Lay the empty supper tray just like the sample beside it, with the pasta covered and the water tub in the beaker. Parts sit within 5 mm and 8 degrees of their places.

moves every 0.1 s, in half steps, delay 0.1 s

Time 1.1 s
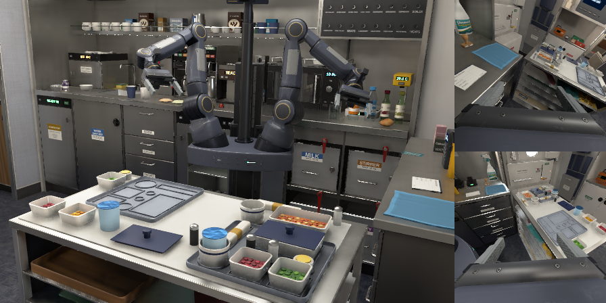C515 R445551643549551429421491439110e463495742 L618562629476545414404476514110e574490704

hold
B504499498
B513495493
B525489486
B537484479
B547479473
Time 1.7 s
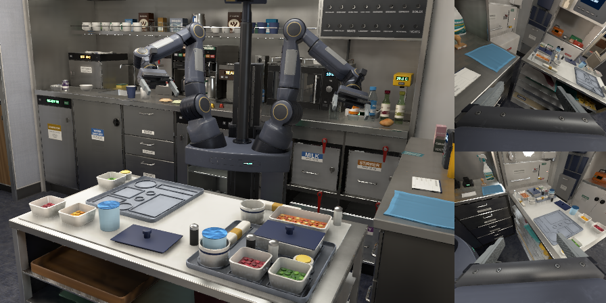C515 R437551638546551427419490442110e459495736 L610562618473544415405476518110e568490693

B553476469
B558474466
B557475467
B554476469
B550478471
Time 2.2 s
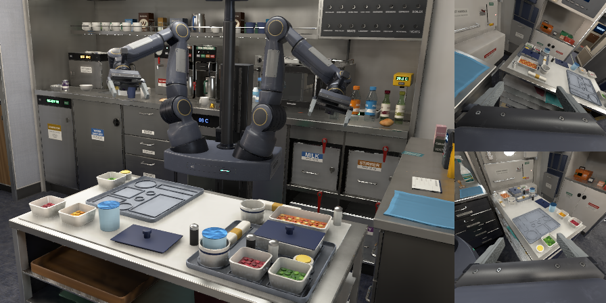C515 R412551623538551423413491451110e446495721 L581562584464545418407476528110e550490668

B542482475
B532487481
B519492489
B507497496
hold
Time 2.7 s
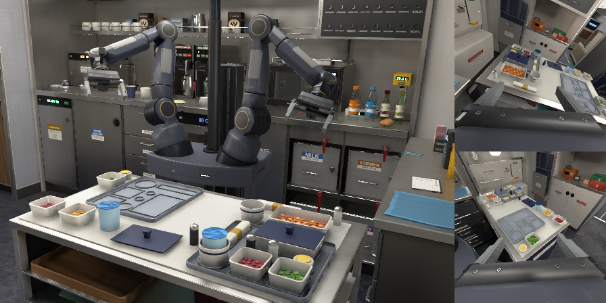C515 R395551616533551421410491457110e435495709 L561562565459545421409476534110e534490648

hold
L500500498
hold
hold
hold
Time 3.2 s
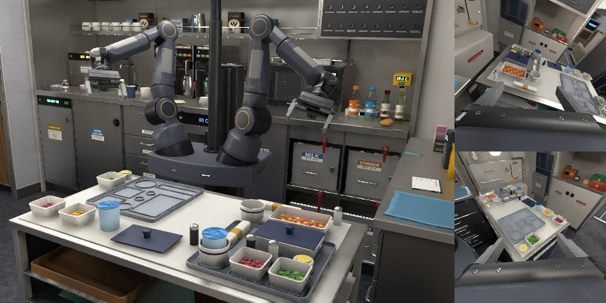C515 R396551616533551420410491457110e434495709 L562562566459545421409476534110e534490648

hold
R500500498
R501502490
R501504480500502502500
R499506468500504502500
R500512456502506502500
R498520446504510499500
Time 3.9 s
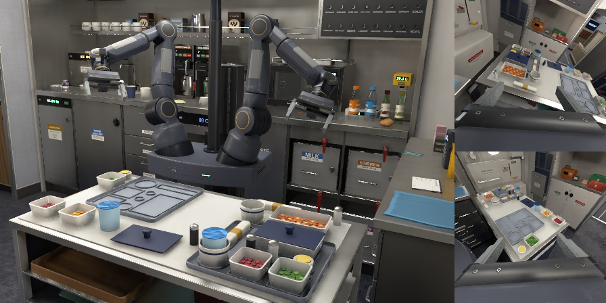C515 R396552611531552420409490459110e431495707 L562562566459545421409476534110e534490648

R498526442504512499500
R497534436504516499500e467492468
R498540432506518499500e462492463
R500544433506520499500e456494462
R505546435506522499500e452496460
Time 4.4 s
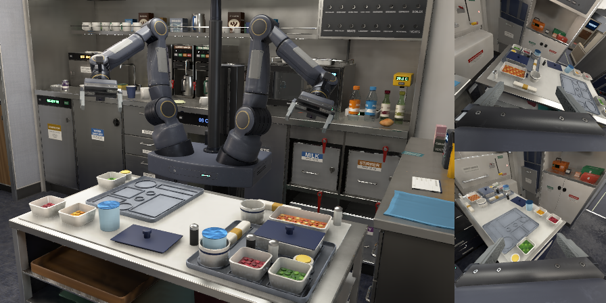C515 R395561594521555419405492470110e420493698 L562562566459545421409476534110e534490648

R509550436506524497500e449500457
R513552439506526497500
R519552449506526497500
R524550456505526495500
R525550466507526495500
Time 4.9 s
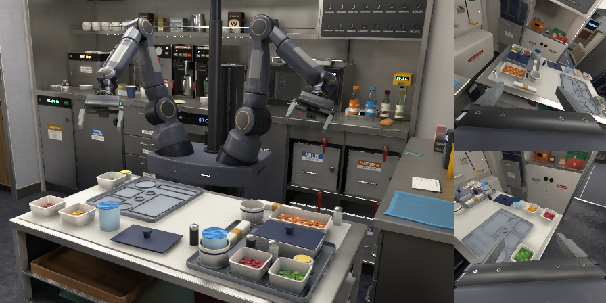C515 R399575578504560420400496492110e406494686 L562562566459545421409476534110e534490648

R525548478507528495500e441520454
R523546489507528495500e437526457
R518544499507530493500e439528458
R520538509509528495500e448528459
R519534518510526497500e448530461
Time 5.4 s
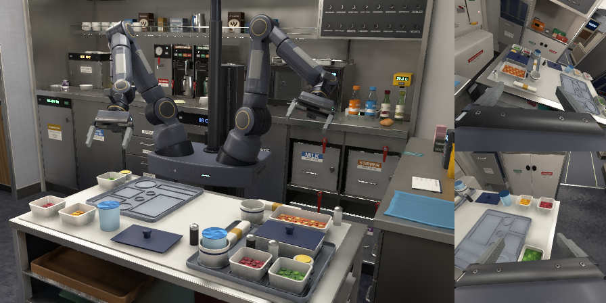C515 R405587574488565425402502517110e391501674 L562562565459545421409476534110e534490648

R515528522510524497500e453532466
R512522525508522497500e459532470
R510518527508520499500e461532471
R508512527508518499500e466530475
R506510525506516499500e471528478
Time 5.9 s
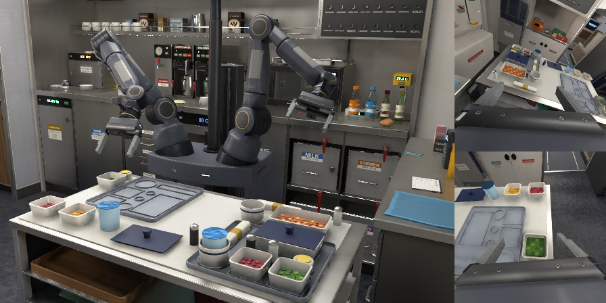C515 R408593579476571434407502536110e381507668 L562562565459545421409476534110e534490648

R503506524506514499500e477524483
R503504520504510501500e484518486
R502502514502506502500e488514490
R501500508502504500500e493508495
R501500504
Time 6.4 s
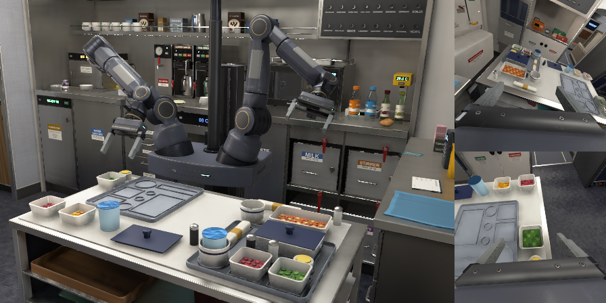C515 R409595585469574440411500546110e376513664 L562562565459545421409476534110e534490648

hold
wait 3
R500498502
hold
hold
hold
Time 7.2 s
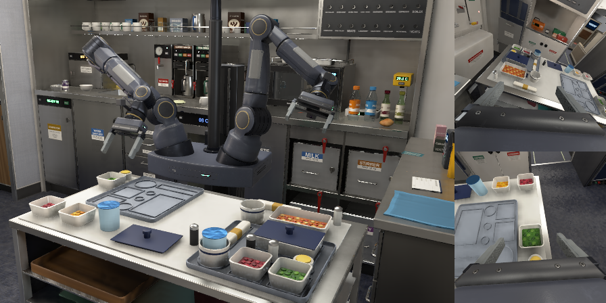C515 R409595585469575441412500547110e375513664 L562562565459545421409476534110e534490648

R500498502 L502500500
L503502493502498500500
L508506485504496497500
L513512476504494497500
L517516465506492497500
L518518455508490497500
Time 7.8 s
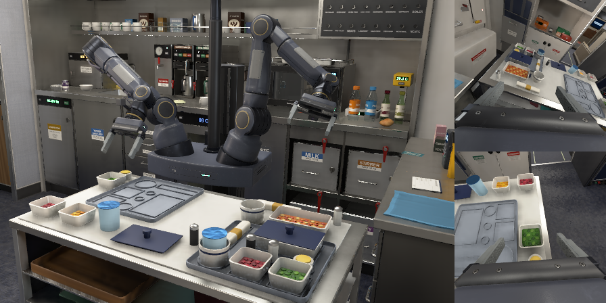C515 R409595585469575441412500547110e376513664 L564564561462547421408476530110e536490646

L521522447508488497500
L521526436507486495500
L522526428507484495500
L519526420508482497500
L514528413508478497500
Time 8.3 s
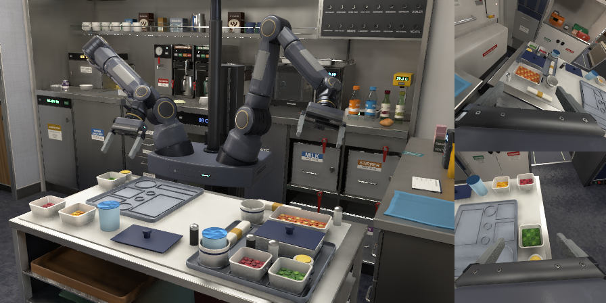C515 R409595585469575441412500547110e376513664 L569570544473555421404478517110e543490639

L507528408508476497500
L500526403506474499500
L494526404504472501500
L484524405502470502500
L474524407503468504500
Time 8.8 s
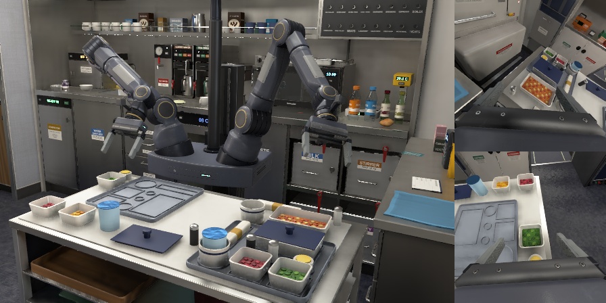C515 R409595585469575441412500547110e376513664 L569578519491559420403478494110e554494626

L465524414503466508500e531530435
L457524423503466510500e531534435
L450522434504464512500e525536434
L439520444504464514500e518538431
L437522459506464515500e512540432
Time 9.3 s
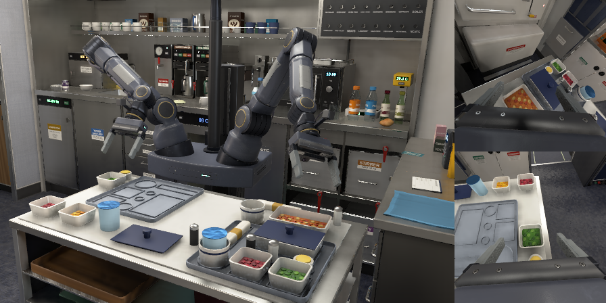C515 R409595585469575441412500547110e376513664 L558585498511563423411471464110e561502608

L437526471508464515500e508542432
L443526486512464510500e503542437
L454524501513466506500e500542441
L467520513514468500500e499538450
L483516521515470494500e495534454
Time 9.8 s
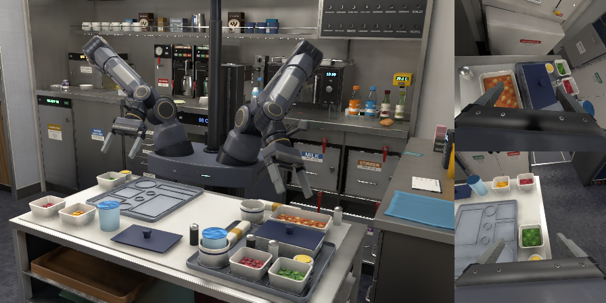C515 R409595585469575441412500547110e376513664 L544592492527571436431468435110e563513591

L494514525517474490500e494532458
L504510528516476488500e495530466
L506504529516478486500e494526471
L507500531514482486500e492524475
L506498529514484486500e495522477
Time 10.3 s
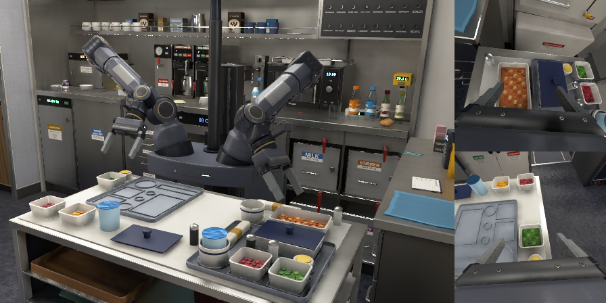C515 R409595585469575441412500547110e376513664 L543595499548576455446485417110e562521581

L506498527512486488500e495520479
L503496524511488490500e493516483
L501498522509490493500e494514487
L500498516505492495500e494510489
L501498510504494497500e497508492
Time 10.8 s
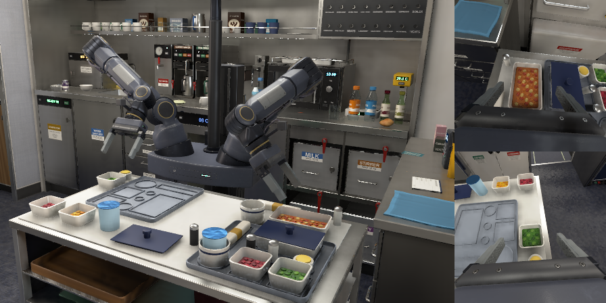C515 R409595585469575441412500547110e376513664 L543595505559575469455498411110e561525577

L501498506
hold
hold
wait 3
L501496504
hold
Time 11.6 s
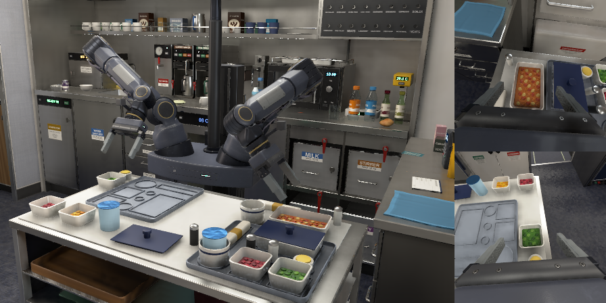C515 R409595585469575441412500547110e376513664 L544595506560575471456500410110e560526576

hold
hold
L510520501500500498500
L522542499
L529560494
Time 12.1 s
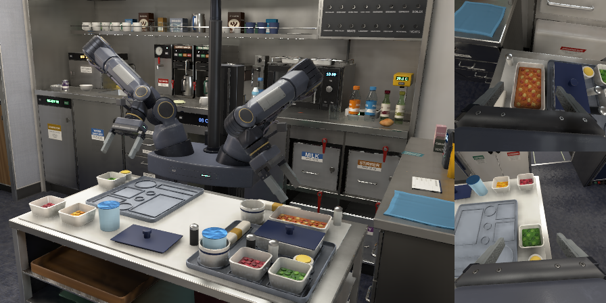C515 R409595585469575441412500547110e376513664 L545598506561574471456500410110e560526576

L531562489
L529558488
L525546490500500500494
L515530494
L510518499
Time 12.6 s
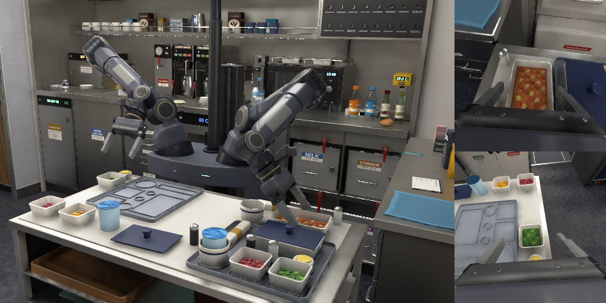C515 R409595585469575441412500547110e376513664 L552612503561574471457501410110e563533573

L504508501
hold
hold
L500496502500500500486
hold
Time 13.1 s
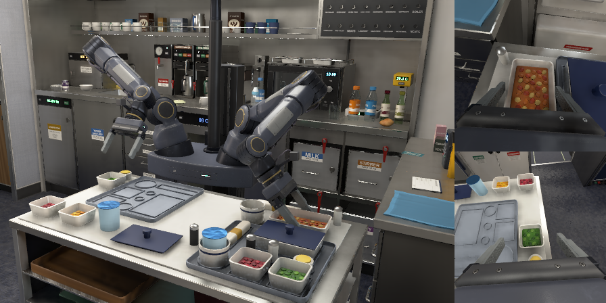C515 R409595585469575441412500547110e376513664 L553614502561574471456500410097e563535572

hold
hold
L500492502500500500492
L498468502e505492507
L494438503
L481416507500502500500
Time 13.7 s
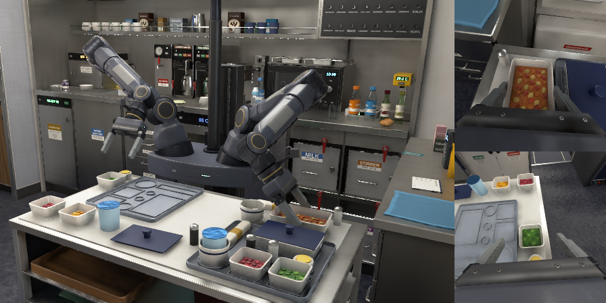C515 R409595585469575441412500547110e376513664 L553610503560574471456501410095e564534573

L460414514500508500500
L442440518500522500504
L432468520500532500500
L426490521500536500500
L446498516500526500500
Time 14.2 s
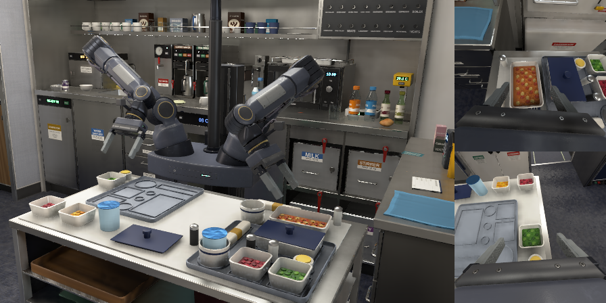C515 R409595585469575441412500547110e376513664 L540595506555574461441500419087e562524579

L475500508500512500500
hold
hold
L514496502498486498521
L529496502497472496500
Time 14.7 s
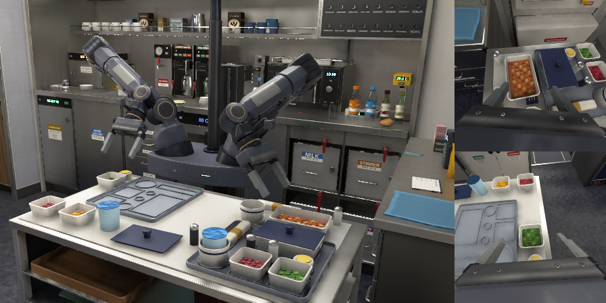C515 R409595585469575441412500547110e376513664 L536595507553574458438500422103e560522579

L535498501495468495500
L536502499495468495500
L534512497497480496500
L532524495500490498500
L522520497
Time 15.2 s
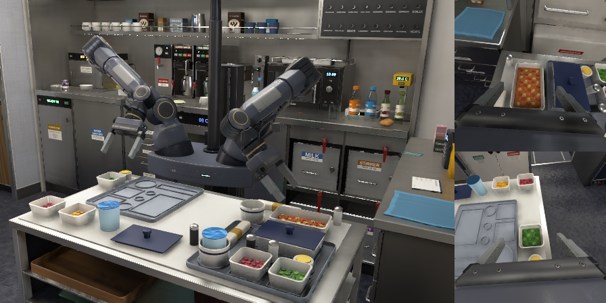C515 R409595585469575441412500547110e376513664 L545598506564571469456500410110e559526575

hold
hold
hold
hold
L514528496
L527556490498498500500
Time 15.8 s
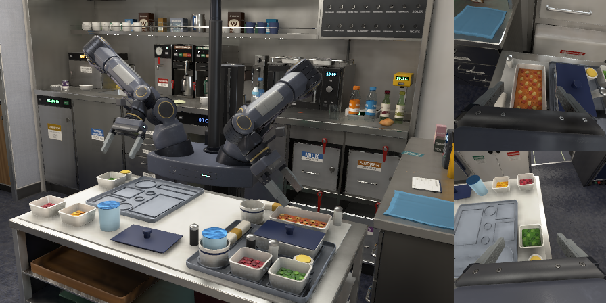C515 R409595585469575441412500547110e376513664 L546599506564571469456500410110e559526575

L533566487
L527554488500500500494e514536484
L519538493
L512520498
hold
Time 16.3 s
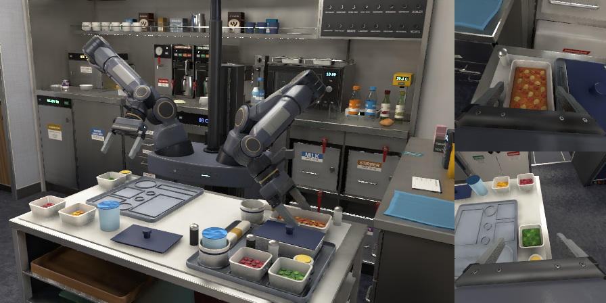C515 R409595585469575441412500547110e376513664 L553613503564571469457500410104e562535571

L500502502
L498498502500500500486
hold
hold
hold
L500492502500500500492
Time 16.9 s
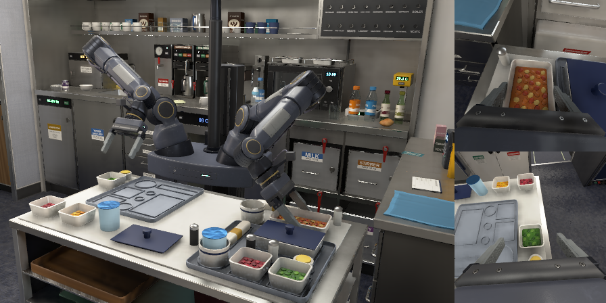C515 R409595585469575441412500547110e376513664 L553614503564571469457500410095e562535571

L500468502
L496438503
L479414507498504500500
L460412514498508500500
L442436518500520500500
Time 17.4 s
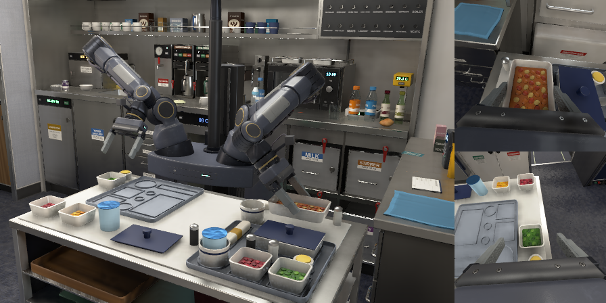C515 R409595585469575441412500547110e376513664 L549599504563571467454499411095e561526576

L430466520500532500500
L426488521500538500500e497486510
L422496521500538500500
L423502523500538500500
L421502524500538500500
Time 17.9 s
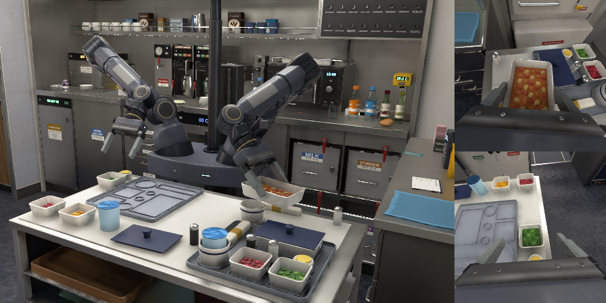C515 R409595585469575441412500547110e376513664 L531595508551571451430500428095e560522579

L419502524500538500500
L419502524500538500500
L421502524498538500500e491502495
L421502524500538500500e493506493
L419502526500540500500e491506491
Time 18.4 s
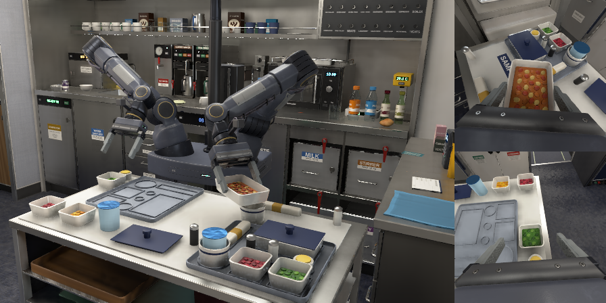C515 R409595585469575441412500547110e376513664 L510597514531571436410500457095e557520579

L419500526500538500500
L419502526500538500500
L421502526500538500500
L419502528500540502500
L417502528500540502500
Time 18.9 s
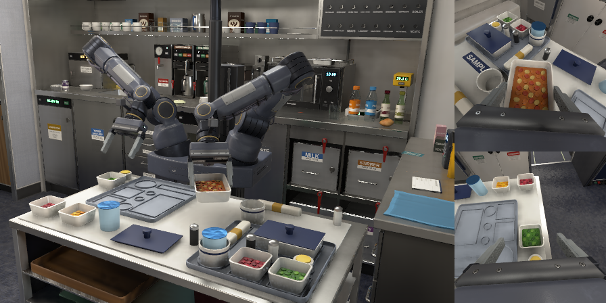C515 R409595585469575441412500547110e376513664 L488598520506571430400500491095e554521577

L419502528498538500500e485516480
L419502528498538500500
L419502530500538500500
L421502530500538500500
L421504530500540500500
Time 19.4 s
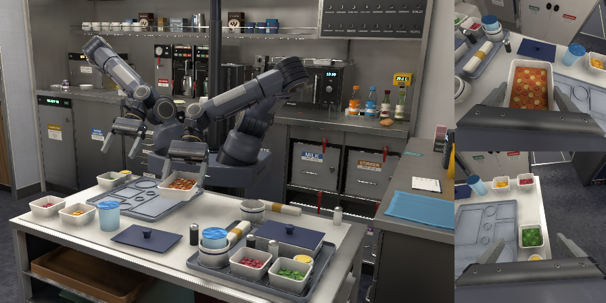C515 R409595585469575441412500547110e376513664 L467599527482571432404500526095e549524572

L423508529500538500500e478526477
L435520526500524502500
L452528519500512502500
L477520511
hold
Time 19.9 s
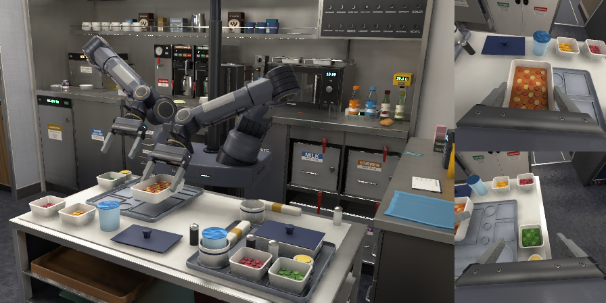C515 R409595585469575441412500547110e376513664 L450605533466571438412500548095e542531566

L503498504
L502498502
hold
hold
R492538485500500500491 L500518502
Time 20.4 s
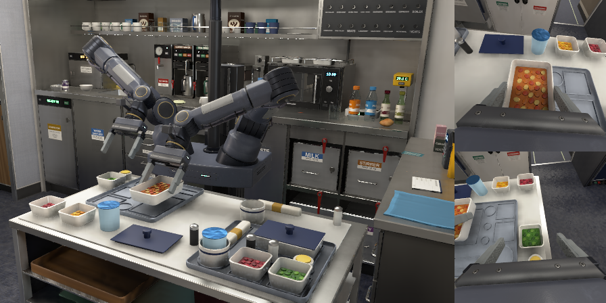C515 R409595585469575441412500547110e376513664 L450605533466571438412500548095e541532565

R483576468 L500536500
R485580464e459576425 L500538498
R488558475e470562448 L502522502
R492536487 L503510506
R495520493498500500483
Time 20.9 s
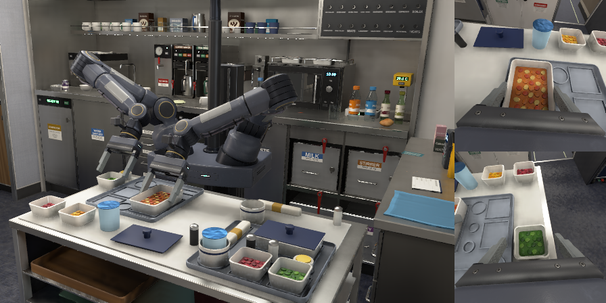C515 R406611578469575441412500547101e368527650 L450613533466571438412500548095e540536562

hold
L502500502
hold
R502498502500500500486 L502502502502500500515
hold
